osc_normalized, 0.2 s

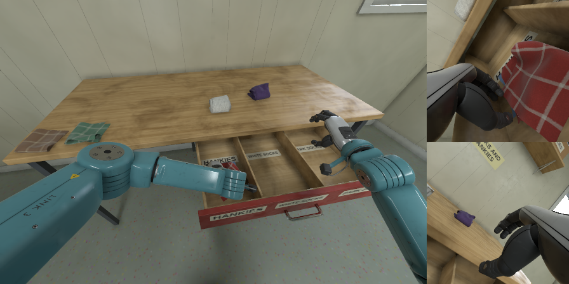R 609 -348 882, 71 0 -70, 70 0 71, 59, tips 15 10 124, 21 84 125, 4 84 125. L 530 5 693, 5 23 -97, -97 -21 -10, 34, tips 15 -22 124, 21 -71 126, 4 -72 126. Base. Head 0 45. Camera 211 0 1226, 71 0 -71, 0 -100 0

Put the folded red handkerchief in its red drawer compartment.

[0.000, 0.000, 0.000, 0.000, 0.000, 0.000, -0.25, 0.000, 0.000, 0.000, 0.000, 0.000, 0.000, 0.000, 0.000, 0.000, -0.001, -0.002, -0.040, 0.000, 0.000, 0.000, 0.27, 0.000, 0.000, 0.000, 0.000, 0.000, 0.000, 0.000, 0.000, 0.000, 0.000, 0.000, 0.000, 0.000, 0.000]
